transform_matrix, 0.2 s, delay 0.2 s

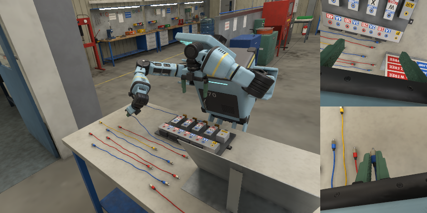R 518 -433 90, 0 -71 -71, -100 -4 3, 11. L 432 23 307, 0 0 -100, 0 100 0, 110. Base. Camera 1187 481 686, -65 -61 -45, -64 76 -10
right matrix: 0.049 -0.999 0.002 0.518 -0.708 -0.036 -0.706 -0.433 0.705 0.033 -0.709 0.090; gripper: 0.011
left matrix: -1.000 0.000 0.003 0.432 0.000 1.000 -0.001 0.023 -0.003 -0.001 -1.000 0.307; gripper: 0.110
base: 0.000 0.000 0.000

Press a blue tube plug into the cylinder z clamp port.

right matrix: 0.101 -0.995 -0.008 0.494 -0.884 -0.086 -0.459 -0.382 0.456 0.053 -0.889 0.143; gripper: 0.000
